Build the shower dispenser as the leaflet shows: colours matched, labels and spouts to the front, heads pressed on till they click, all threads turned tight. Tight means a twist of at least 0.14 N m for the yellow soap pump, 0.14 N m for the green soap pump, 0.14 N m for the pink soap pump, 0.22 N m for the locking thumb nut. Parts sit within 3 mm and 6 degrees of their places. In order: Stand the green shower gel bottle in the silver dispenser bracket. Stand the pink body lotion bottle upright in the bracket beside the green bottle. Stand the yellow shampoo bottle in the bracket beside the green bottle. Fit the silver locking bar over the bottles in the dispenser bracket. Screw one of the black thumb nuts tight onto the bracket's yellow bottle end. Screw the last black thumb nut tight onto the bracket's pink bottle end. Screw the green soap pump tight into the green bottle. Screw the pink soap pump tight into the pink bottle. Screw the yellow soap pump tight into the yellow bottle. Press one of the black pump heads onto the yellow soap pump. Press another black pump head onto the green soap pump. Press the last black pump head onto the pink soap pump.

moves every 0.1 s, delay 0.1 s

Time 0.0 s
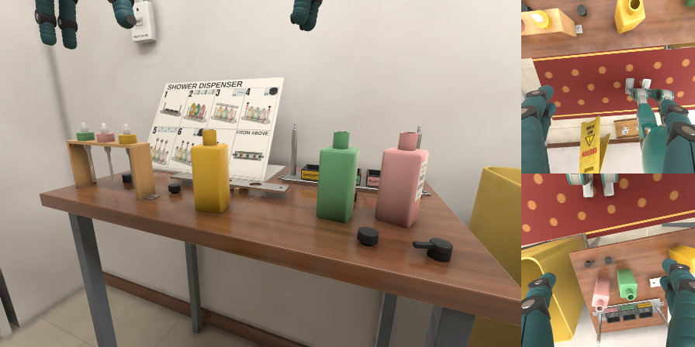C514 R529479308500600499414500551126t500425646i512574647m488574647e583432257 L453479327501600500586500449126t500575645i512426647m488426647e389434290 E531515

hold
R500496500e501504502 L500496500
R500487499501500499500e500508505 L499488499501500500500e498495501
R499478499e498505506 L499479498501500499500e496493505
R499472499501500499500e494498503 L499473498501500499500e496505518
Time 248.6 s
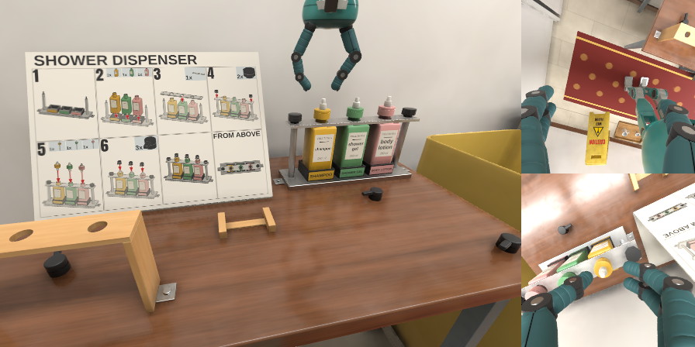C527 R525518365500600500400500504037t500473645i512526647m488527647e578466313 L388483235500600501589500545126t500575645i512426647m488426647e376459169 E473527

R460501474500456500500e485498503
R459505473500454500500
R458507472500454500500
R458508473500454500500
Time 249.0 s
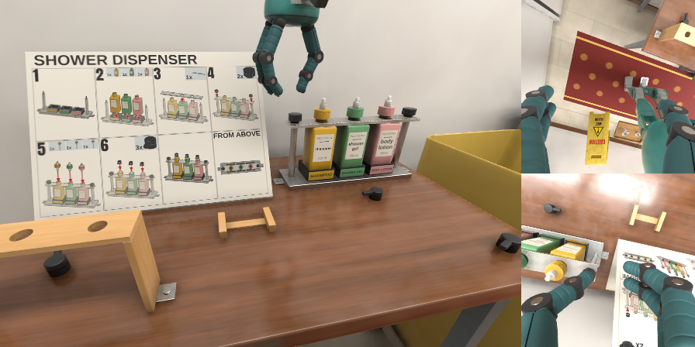C527 R507519353500600500419500441037t500473645i512526647m488527647e571466314 L388483235500600501589500545126t500575645i512426647m488426647e376459169 E473527

R458509473500454500500
R459511473500455500500
R459511473500455500500
R459511473500455500500
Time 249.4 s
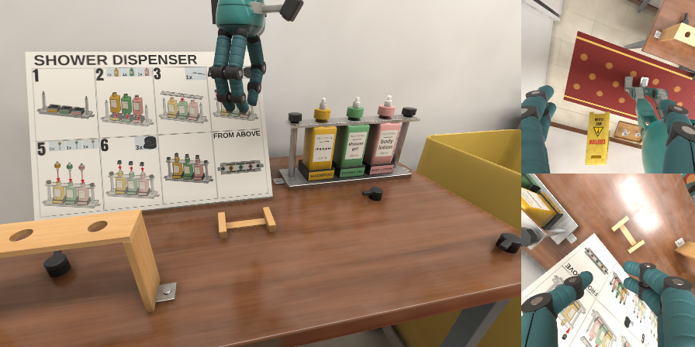C527 R489523341500600500476500403037t500473645i512526647m488527647e559469315 L388483235500600501589500545126t500575645i512426647m488426647e376459169 E473527

R459512472501455500500
R459513473501455500500
R458514473500454500500
R459515473500455500500
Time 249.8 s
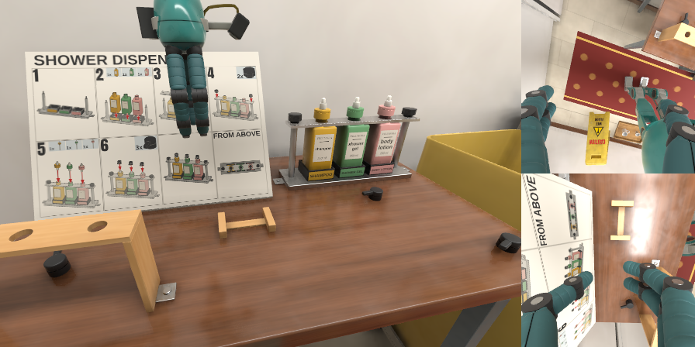C527 R471529329500600500543500410037t500473645i512526647m488527647e544472313 L388483235500600501589500545126t500575645i512426647m488426647e376459169 E473527

R459516473500455500500
R459517473500454501500
R459518473500455501500
R460519474501455500500
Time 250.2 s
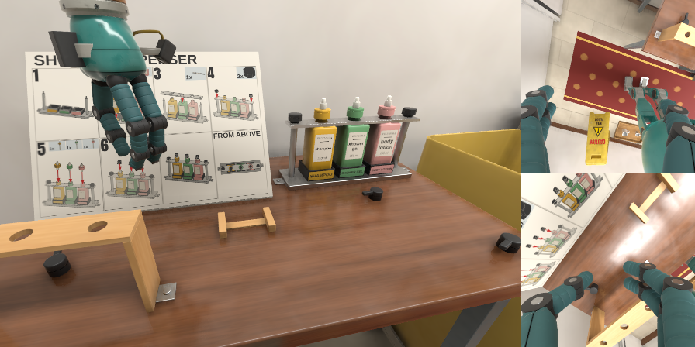C527 R453536318500600499590500457037t500473645i512526647m488527647e527476308 L388483235500600501589500545126t500575645i512426647m488426647e376459169 E473527

R460521474501455500500
R463524476500458501500
R466526478500462501500
R475526483501474501500
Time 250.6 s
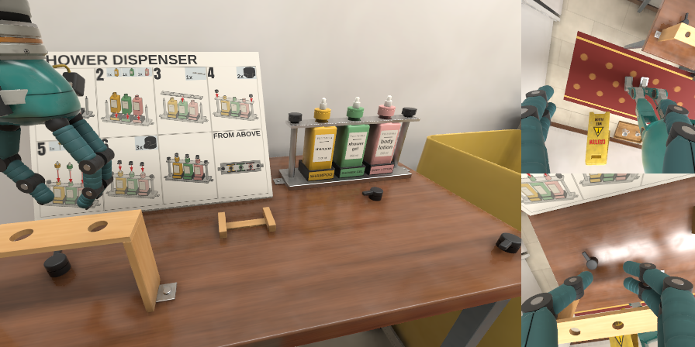C527 R437547307500600499598500518037t500473645i512526647m488527647e510481297 L388483235500600501589500545126t500575645i512426647m488426647e376459169 E473527

R484523489501487500500
R491518495500495500500
R496513498
R499507500
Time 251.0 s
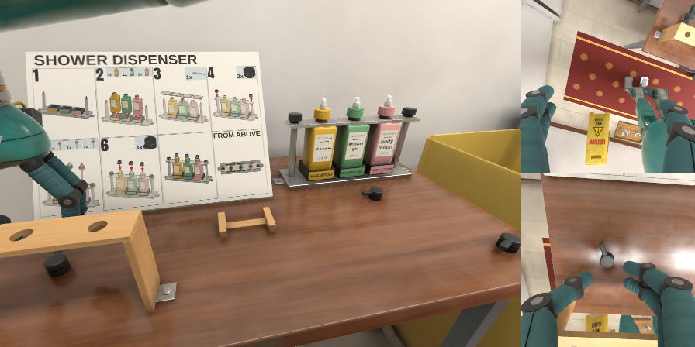C526 R430548307500600500595500531037t500473645i512526647m488527647e503478294 L387476238500600501589500545126t500575645i512426647m488426647e375452171 E473527

hold
hold
R498511500
R497522500501500500500
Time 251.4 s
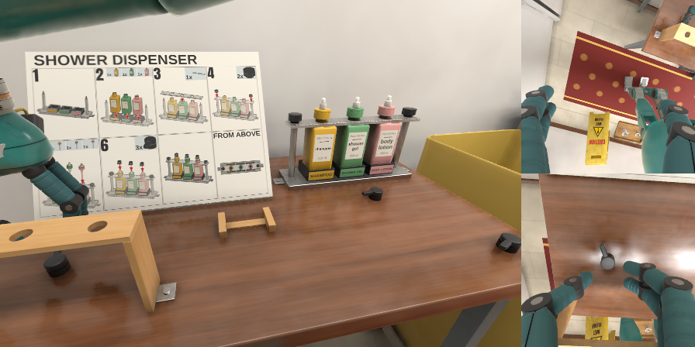C527 R431557304500600500595500530037t500473645i512526647m488527647e504486290 L388483235500600501589500545126t500575645i512426647m488426647e376459169 E473527

R498523500
R499518501
R500513501
R500509500
